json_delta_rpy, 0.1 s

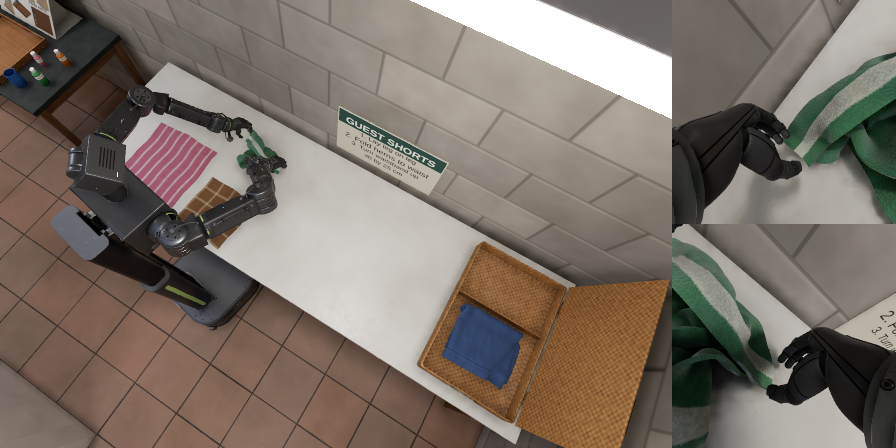R 595 -76 45, 5 0 -100, 100 0 5, 33, tips 12 16 104, 18 62 105, 3 62 105, -10 63 102, -23 65 91. L 627 153 61, 6 -1 -100, -99 16 -6, 34, tips 12 -16 105, 18 -62 105, 3 -62 105, -11 -63 102, -24 -65 92. Base. Camera 112 -802 1583, 28 20 -94, 65 -76 3

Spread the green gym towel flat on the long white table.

{"right": {"position": {"x": -0.4, "y": 0.2, "z": -4.7}, "rotation": {"roll": 0.1, "pitch": 0.3, "yaw": 0.6}, "grip": 0.40}, "left": {"position": {"x": -0.4, "y": -0.2, "z": -6.6}, "rotation": {"roll": 0.1, "pitch": -0.9, "yaw": 1.7}, "grip": 0.41, "index": {"index_x": 0.0, "index_y": -1.9, "index_z": 0.0}, "ring": {"ring_x": 0.0, "ring_y": 1.3, "ring_z": 0.0}}}
